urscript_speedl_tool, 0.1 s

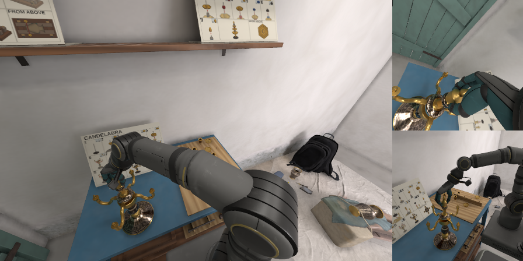R -275 421 265, 2 100 -1, -96 2 27, 21, tips 9 24 104, 21 58 105, 6 57 105. Base. Camera 706, 0 59 81, 100 0 0

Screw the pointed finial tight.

speedl(in_tool([0.000, 0.000, 0.000, 0.02, -0.04, 1.83]), a=5)
rq_move(238)
set_thumb([0.000, 0.000, 0.000])
set_index([0.000, 0.000, 0.000])
set_middle([0.000, 0.000, 0.000])
set_base([0.000, 0.000, 0.00])
